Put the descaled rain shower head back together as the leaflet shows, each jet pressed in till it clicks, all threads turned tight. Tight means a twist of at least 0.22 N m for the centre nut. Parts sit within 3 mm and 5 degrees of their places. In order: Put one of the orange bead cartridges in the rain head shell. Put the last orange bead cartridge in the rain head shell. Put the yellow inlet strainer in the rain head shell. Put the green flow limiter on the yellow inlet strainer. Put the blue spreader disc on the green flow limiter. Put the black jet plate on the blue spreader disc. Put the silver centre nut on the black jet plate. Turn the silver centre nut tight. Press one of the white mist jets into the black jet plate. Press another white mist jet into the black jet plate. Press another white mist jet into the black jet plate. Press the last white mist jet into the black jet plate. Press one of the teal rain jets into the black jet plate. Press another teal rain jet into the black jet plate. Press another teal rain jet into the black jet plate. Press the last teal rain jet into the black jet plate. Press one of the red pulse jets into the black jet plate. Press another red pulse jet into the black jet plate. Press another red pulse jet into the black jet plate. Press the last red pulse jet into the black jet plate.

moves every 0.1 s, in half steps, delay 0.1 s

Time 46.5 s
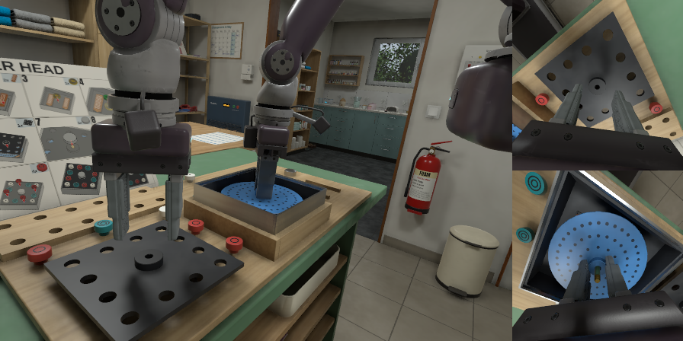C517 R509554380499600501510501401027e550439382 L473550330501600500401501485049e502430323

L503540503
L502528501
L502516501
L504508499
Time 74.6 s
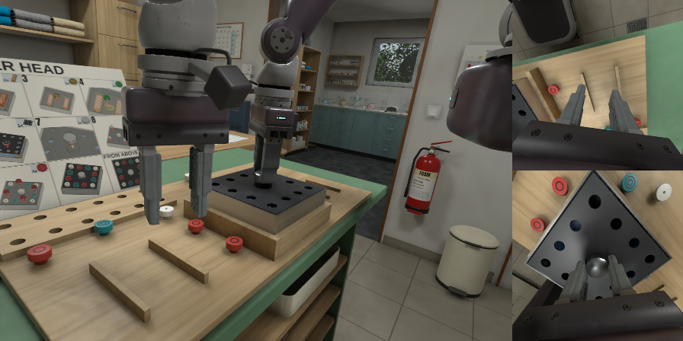C517 R509546380500600500470500595035e553434383 L483540324501600501413501450039e510419319

hold
hold
R504500501500490500500
R504500501500450500500
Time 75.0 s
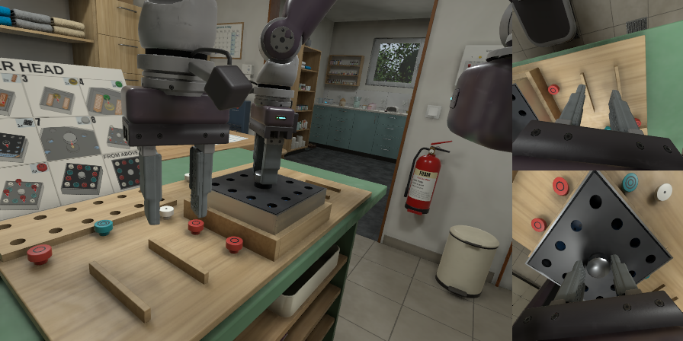C517 R509546379500600500470500595043e553434383 L483540324501600501413501450039e510419319

R504498501500406500500
R503498499500386500500
R503498499500380500500
R502498501500380500500e494496500 Le502500501
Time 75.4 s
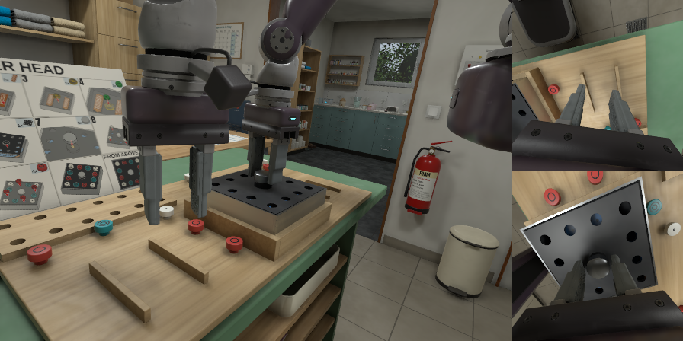C517 R509546379500600500423500564043e553435383 L483540324501600501413501450039e510419320

R504498501500382500500
R504498501502382501500
R504498501502382501500
R502498501500382500500
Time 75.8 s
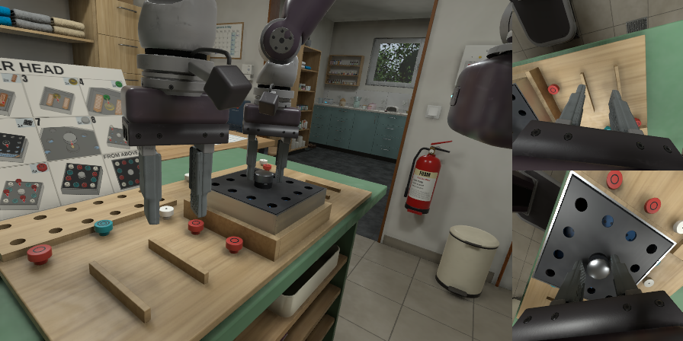C517 R509546379501600500400501492043e552434383 L483540324501600501413501450039e510419319

R502498501500382500500
R502498501500380500500
R503498499502382501500
R504498499502382501500
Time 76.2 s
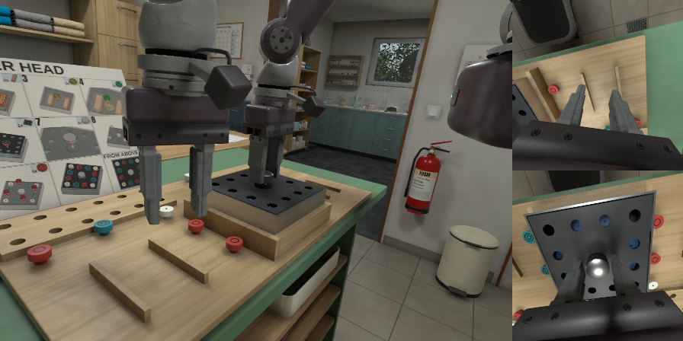C517 R509546379500600500443500418043e552434383 L483540324501600501413501450039e510419319

R504498501500380500500
R504498501500380500500
R502498501502380501500
R502498501502382501500
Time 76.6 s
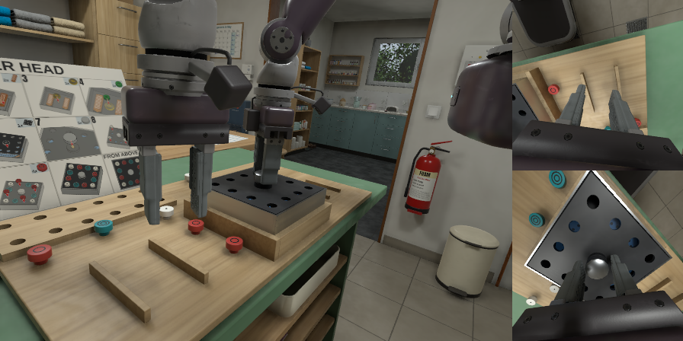C517 R509546379500600500539500408043e552434383 L483540324501600501413501450039e510419319

R502498501502382501500
R504498501502382501500
R504498499502380501500
R503498499500380500500
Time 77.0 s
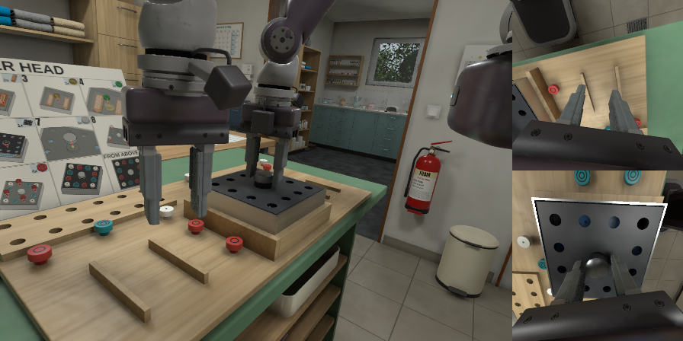C517 R509546379500600500592500461043e552434383 L483540324501600501413501450039e510419319

R502498501500382500500
R504500501502382501500
R504500501502380501500
R502498501502382501500
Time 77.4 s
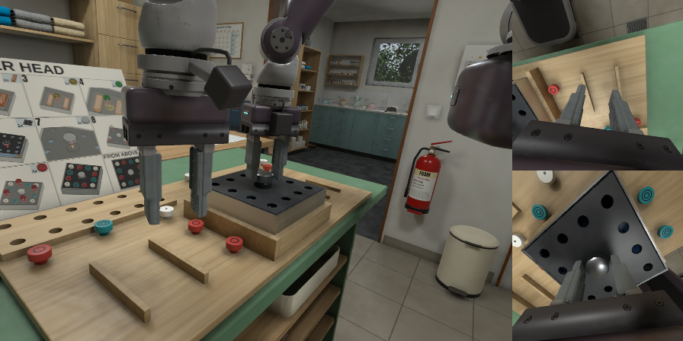C517 R509546379500600500588500547043e552434383 L483540324501600501413501450039e510419319

R502498501500390500500
R502498501500428500500
R502498501500474500490
hold
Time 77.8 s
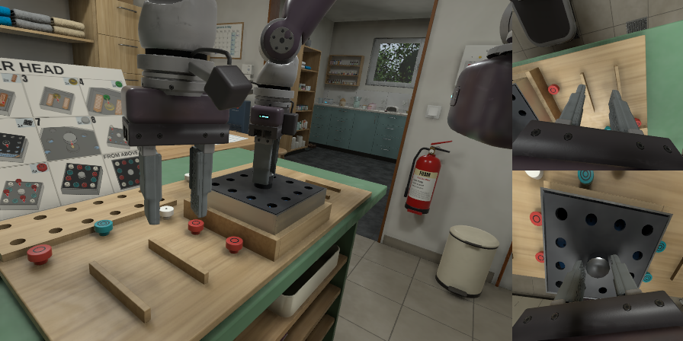C517 R509546379500600500523500597043e552434383 L483540324501600501413501450039e510419319

hold
hold
R504498499499508502500
R504498499499550502500
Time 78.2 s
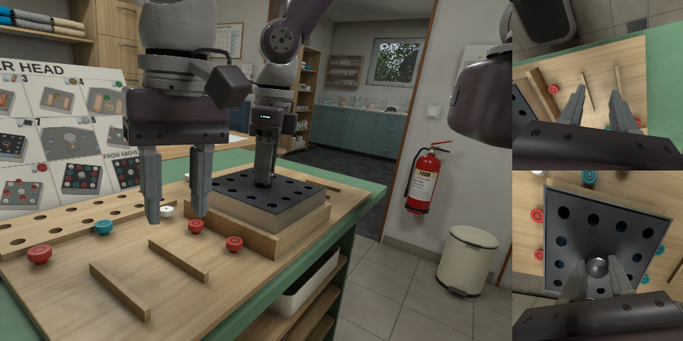C517 R509546380500600500522500598035e552434383 L483540324501600501413501450039e510419319

R504498499498594499500
R504498499498616499500
R504498499498620499500
R504498499498620499500
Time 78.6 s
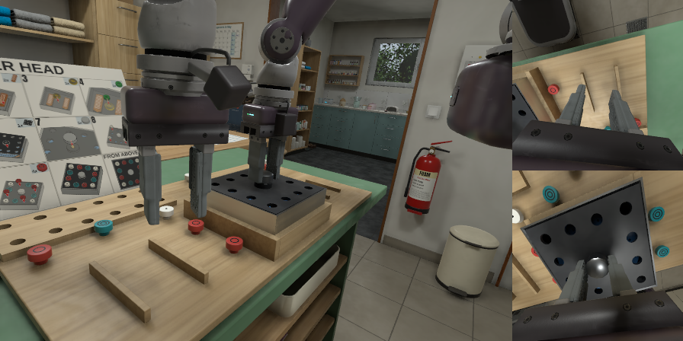C517 R509546379500600500579500562035e552434383 L483540324501600501413501450039e510419319

R504498499498618499500
R504498499500620500500
R504498499500618500500
R504498499497618501500
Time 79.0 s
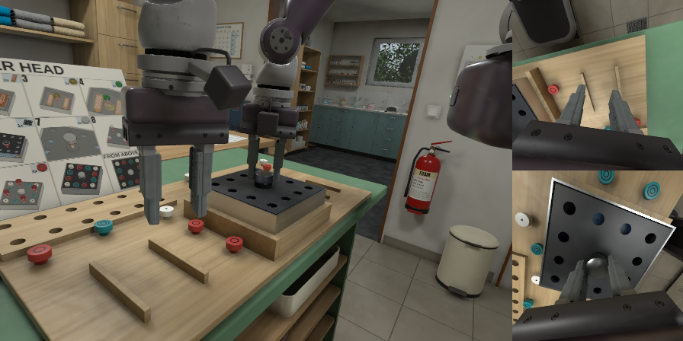C517 R508546379500600501598500478035e552434383 L483540324501600501413501450039e510419319

R504498499497620501500
R506498500498620499500
R506498500498620499500
R506498500498620499500
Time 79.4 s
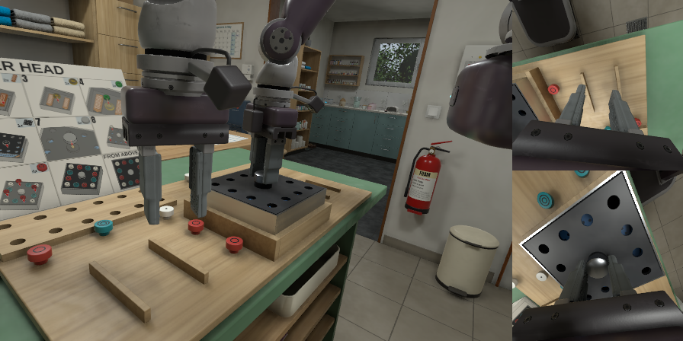C517 R508546379500600500555500416035e552434383 L483540324501600501413501450039e510419319

R506498500498618499500
R506498500498618499500
R507498498498618499500
R507498498498620499500
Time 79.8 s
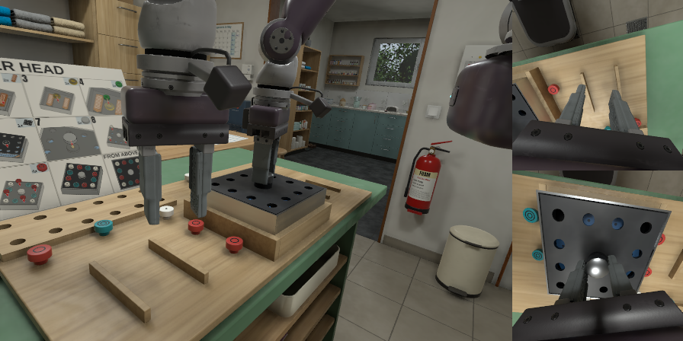C517 R508546380500600500459500409035e552434383 L483540324501600501413501450039e510419319

R505498498498620499500
R505498498498618499500
R505498498497618501500
R505498498497620501500
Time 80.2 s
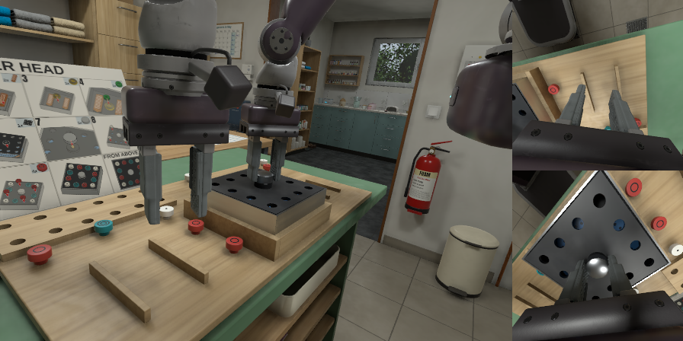C517 R508546380500600501403500474035e552434383 L483540324501600501413501450039e510419319

R505498498497618501500
R505498498498618499500
R505498498498618499500
R505498498497618501500
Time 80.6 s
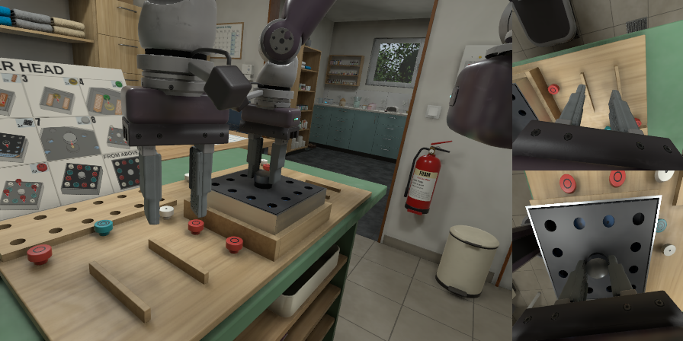C517 R509546380500600500413500549035e552434383 L483540324501600501413501450039e510419319

R504498499497610501500
R504498499498570499500
R504498499500526500500
hold
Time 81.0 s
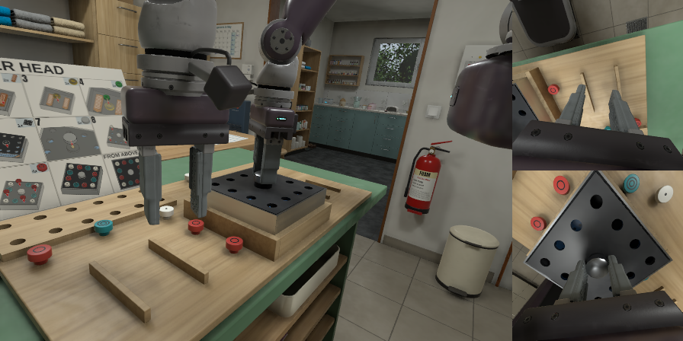C517 R509546380500600500470500595035e552434383 L483540324501600501413501450039e510419319

hold
R504498499498498499508
hold
R503498499500490500500
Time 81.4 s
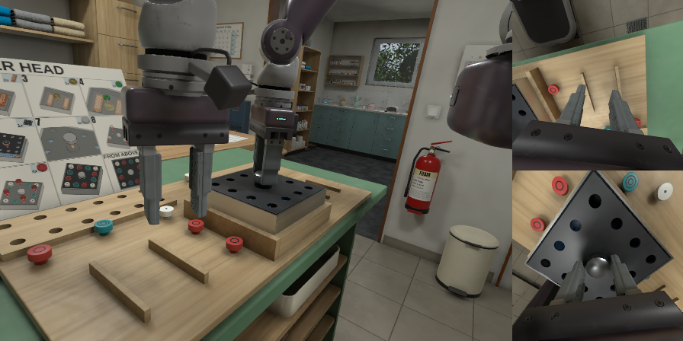C517 R509546380500600500470500595043e553434383 L483540324501600501413501450039e510419319

R502498501502450501500
R502498501502406501500
R502498501500384500500
R502498501500382500500
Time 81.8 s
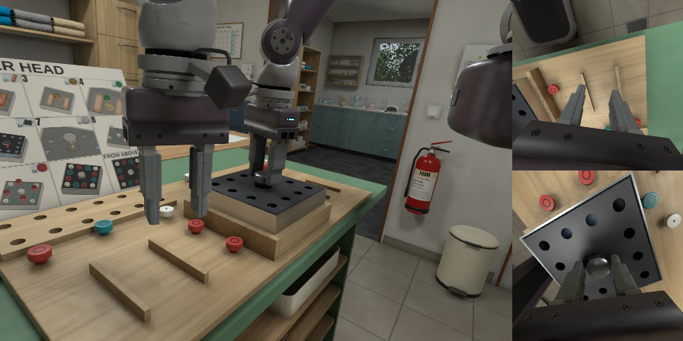C517 R509546379500600500430500572043e552434383 L483540324501600501413501450039e510419319

R504498501500380500500
R504498499502380501500
R502498501502382501500
R502498501500380500500
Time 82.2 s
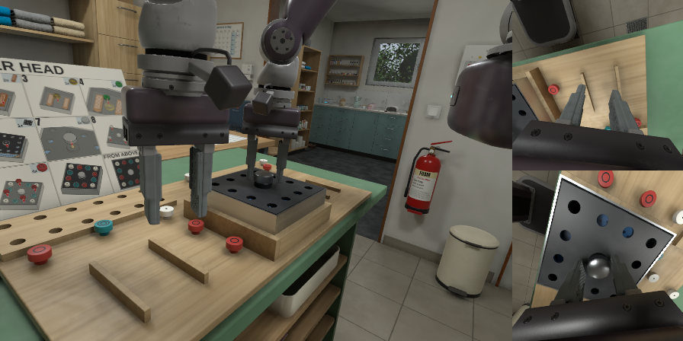C517 R509546379500600500400500492043e553434383 L483540324501600501413501450039e510419319

R504498501500380500500
R504498501502382501500
R502498501502382501500
R503498499500380500500
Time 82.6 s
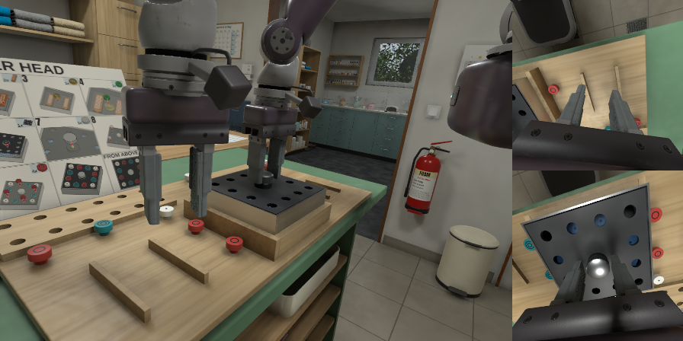C517 R509546380500600500435500424043e553434383 L483540324501600501413501450039e510419319

R504500499500380500500
R504500501502380501500
R502498501502382501500
R502498501502382501500
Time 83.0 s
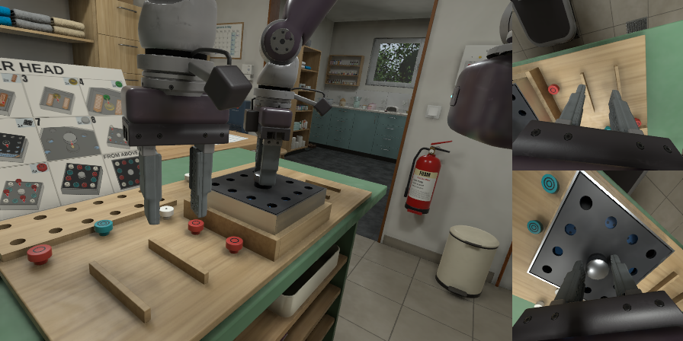C517 R509547379500600500518500402043e553434383 L483540324501600501413501450039e510419319

R504498501502380501500
R504498501502382501500
R502498501502382501500
R502498501502380501500
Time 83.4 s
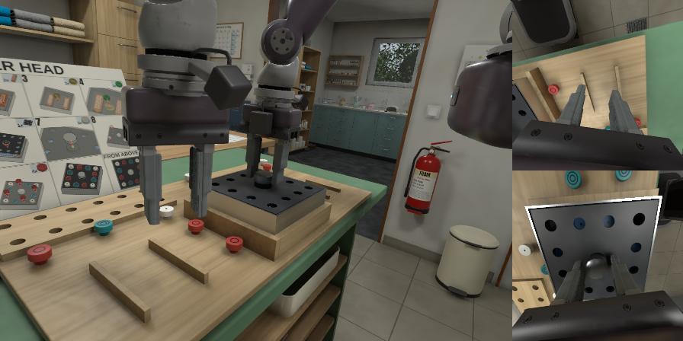C517 R509546379500600500592500461043e553434383 L483540324501600501413501450039e510419319

R503498499502380501500
R504498499500382500500
R504498501500384500500
R502498501502382501500
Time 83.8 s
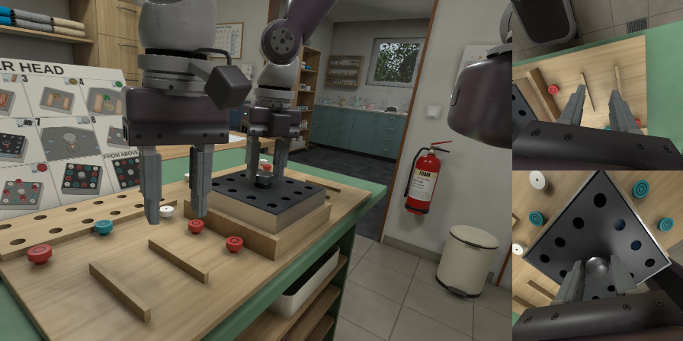C517 R509546379500600500588500547043e553434383 L483540324501600501413501450039e510419319

R502498501502380501500
R502498501502388501500
R504498501500432500500
R504498499500474500490
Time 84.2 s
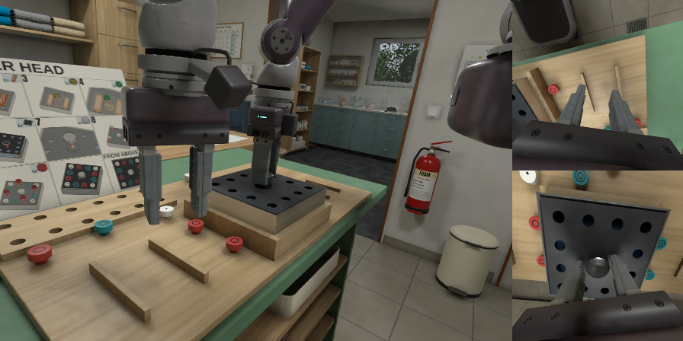C517 R509546379500600500526500597043e553434383 L483540324501600501413501450039e510419319

hold
R502498501
hold
R503498499499510502500
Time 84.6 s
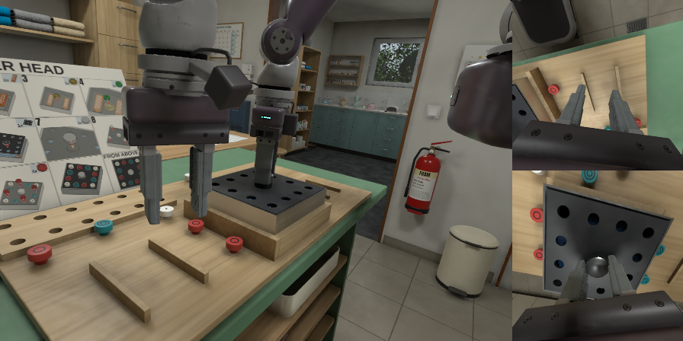C517 R509546379500600500521500598035e553434383 L483540324501600501413501450039e510419319

R503498499499550502500
R502498501498594499500
R502498501498616499500
R502498501497620501500
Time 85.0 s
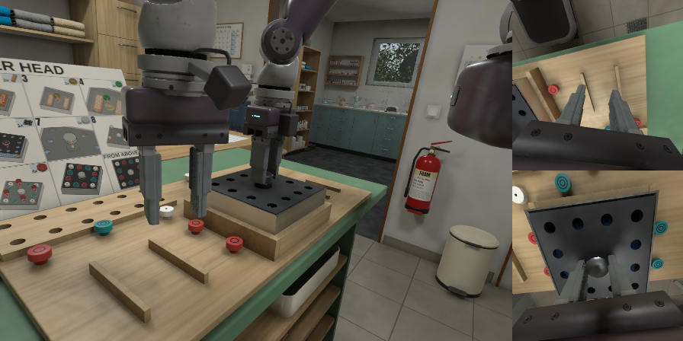C517 R509546379500600500554500584035e553434383 L483540324501600501413501450039e510419319

R502498501499620502500
R504498501498620499500
R504500501498620499500
R504500501498620499500
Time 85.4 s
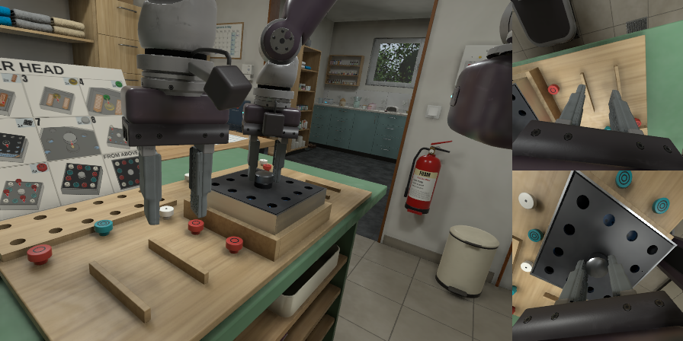C517 R509546379500600500600500500035e553435383 L483540324501600501413501450039e510419319

R506500502500618500500
R506500502500618500500
R506500500498618499500
R506500500498618499500
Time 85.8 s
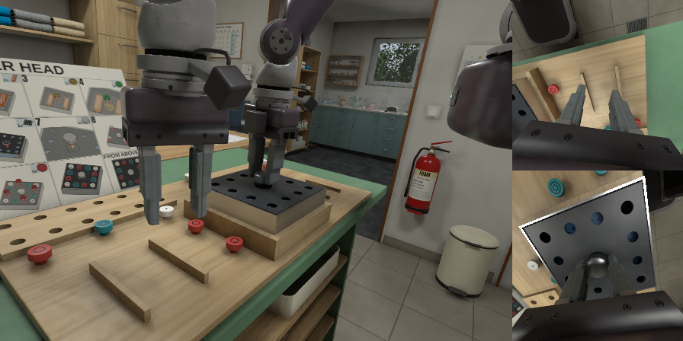C517 R508546379500600500564500423035e553435383 L483540324501600501413501450039e510419320

R506500500498620499500
R506500500498620499500
R507500498498618499500
R507500498498620499500
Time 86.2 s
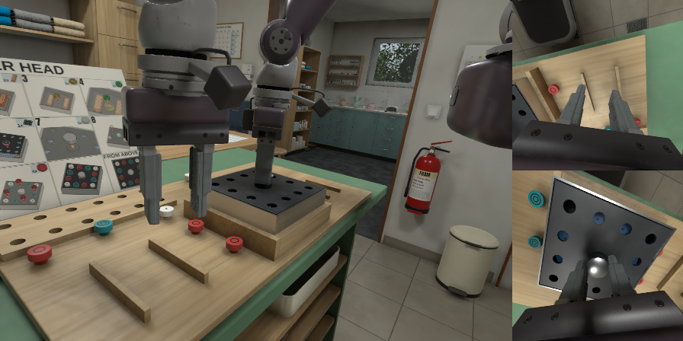C517 R508546380500600500492500400035e553435383 L483540324501600501413501450039e510419319

R502498501500490500500
hold
hold
hold
